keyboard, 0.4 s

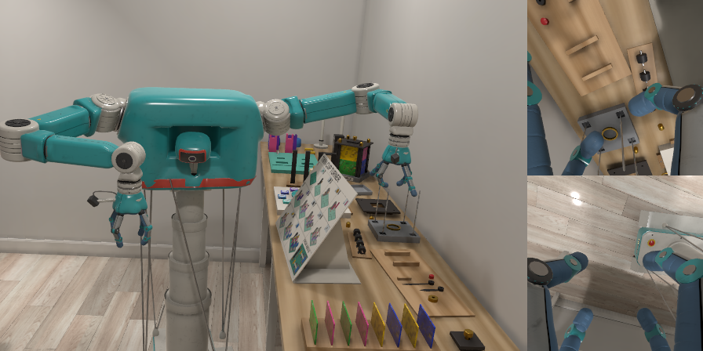R -310 538 1169, 1 100 0, 41 0 91, 67, tips 0 -40 123, 41 0 123, 0 40 123, -40 0 123. L 408 428 1388, -1 100 0, -90 -1 -44, 35, tips 0 24 111, 92 0 113, 0 -24 111, -96 0 109. Base. Camera 665, 2 29 96, 100 -6 0

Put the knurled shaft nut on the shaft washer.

R> f1 s2 L> f1 s1 index 2 0 -2 B 89 2 -9.4
